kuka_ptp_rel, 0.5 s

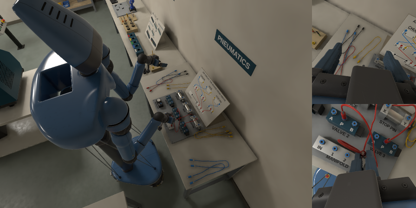R joints -32 -14 118 -8 -72 -8, 422 -39 932, 52 17 -84, 59 -78 21, 12. L joints 20 5 140 0 -95 0, 504 371 1178, 72 26 -64, 34 -94 0, 94. Torso joints 777. Base. Camera 175 -661 2134, 12 56 -82, 93 -34 -10

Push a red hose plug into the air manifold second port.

R: PTP_REL {A1 -3.97, A2 -1.59, A3 -5.44, A4 2.80, A5 9.22, A6 13.50}
R: GRIP(0.0)
